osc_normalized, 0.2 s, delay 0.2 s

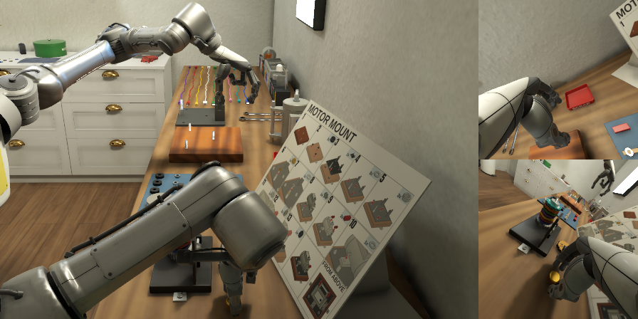R 698 -158 24, -1 2 -100, -16 99 3, 38, tips 14 24 134, 26 78 136, 7 79 135, -11 43 71. L 624 418 205, 2 0 -100, -94 -33 -2, 63, tips 12 -11 134, 26 -90 135, 7 -91 135, -11 -43 71. Base. Camera 774 -746 536, -11 91 -40, 99 13 2

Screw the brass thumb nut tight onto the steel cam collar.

[0.000, 0.000, 0.000, 0.000, 0.000, 0.000, 0.39, 0.000, 0.000, 0.000, 0.000, -0.012, -0.001, 0.000, 0.000, 0.000, 0.000, 0.000, 0.000, 0.000, 0.000, 0.000, 0.000, 0.000, 0.000, -0.22, 0.000, 0.000, 0.000, 0.000, 0.000, 0.000, 0.000, 0.000, 0.000, 0.000, 0.000, 0.000, 0.000, 0.000, 0.000]
